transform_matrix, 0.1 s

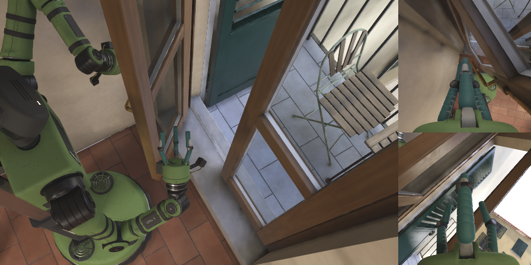R 415 -157 1345, 38 72 58, -29 -51 81, 71. L 423 191 1226, 57 21 -80, 51 -85 14, 4. Camera 235 -517 2384, 22 29 -93, 86 -50 4
right matrix: -0.879 -0.289 0.379 0.415 0.477 -0.508 0.718 -0.157 -0.015 0.812 0.584 1.345; gripper: 0.071
left matrix: 0.649 0.506 0.567 0.423 0.482 -0.851 0.209 0.191 0.589 0.138 -0.797 1.226; gripper: 0.004

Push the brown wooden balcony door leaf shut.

right matrix: -0.892 -0.130 0.433 0.423 0.407 -0.649 0.642 -0.151 0.198 0.749 0.632 1.329
left matrix: 0.612 0.444 0.655 0.445 0.458 -0.873 0.165 0.190 0.645 0.199 -0.738 1.197; gripper: 0.007
